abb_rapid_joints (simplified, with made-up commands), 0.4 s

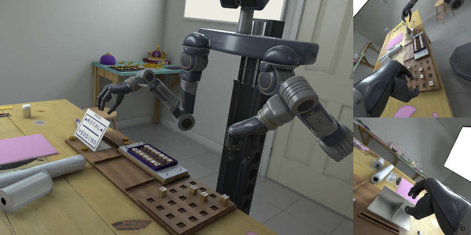R joints 87 8 -62 127 29 -66 -16, 473 -295 147, 51 0 -86, 86 0 51, 27, tips 15 26 125, 24 68 125, 7 68 125, -10 40 66, -22 39 59. L joints 74 68 -58 91 100 -102 -55, 416 330 185, 0 0 -100, -31 95 0, 13, tips 15 -27 124, 15 -67 126, 7 -44 74, -10 -40 66, -21 -39 59. Torso joints 487. Base. Camera 1062 742 530, -66 -69 -32, -74 66 10
T_ROB_R: MoveAbsJ [87.2,8.0,-62.2,127.2,29.0,-65.6,-16.0], v10, fine, tool0;
T_ROB_R: g_MoveTo 26.6;
T_ROB_R: Set_thumb [15.0,26.0,124.9];
T_ROB_R: Set_index [23.8,67.6,125.2];
T_ROB_R: Set_middle [6.7,67.7,125.4];
T_ROB_R: Set_ring [-9.9,40.3,65.9];
T_ROB_R: Set_little [-21.6,38.8,59.5];
T_ROB_L: MoveAbsJ [73.9,67.9,-57.7,91.1,99.7,-101.8,-55.0], v10, fine, tool0;
T_ROB_L: g_MoveTo 13.5;
T_ROB_L: Set_thumb [15.1,-26.8,124.2];
T_ROB_L: Set_index [15.1,-66.8,125.7];
T_ROB_L: Set_middle [6.6,-43.8,73.9];
T_ROB_L: Set_ring [-9.9,-40.4,65.8];
T_ROB_L: Set_little [-21.2,-39.2,59.4];
Set_torso [486.6];
Set_base [0.0,0.0,0.0];

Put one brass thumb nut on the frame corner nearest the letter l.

T_ROB_R: MoveAbsJ [81.9,8.3,-57.8,125.9,36.9,-81.2,-26.3], v200, fine, tool0;
T_ROB_R: g_MoveTo 32.1;
T_ROB_R: Set_thumb [15.1,23.0,124.8];
T_ROB_R: Set_index [23.8,69.9,125.2];
T_ROB_R: Set_middle [6.7,70.5,125.4];
T_ROB_R: Set_ring [-9.9,40.2,65.4];
T_ROB_R: Set_little [-21.3,38.9,59.0];
T_ROB_L: MoveAbsJ [73.8,67.9,-57.7,91.1,99.7,-101.8,-54.9], v10, fine, tool0;
T_ROB_L: g_MoveTo 13.4;
T_ROB_L: Set_thumb [15.3,-26.8,124.2];
T_ROB_L: Set_index [15.0,-66.5,125.7];
T_ROB_L: Set_middle [6.6,-43.9,74.1];
T_ROB_L: Set_ring [-9.9,-40.9,65.4];
T_ROB_L: Set_little [-20.9,-39.1,59.5];
Set_base [0.0,0.2,0.0];
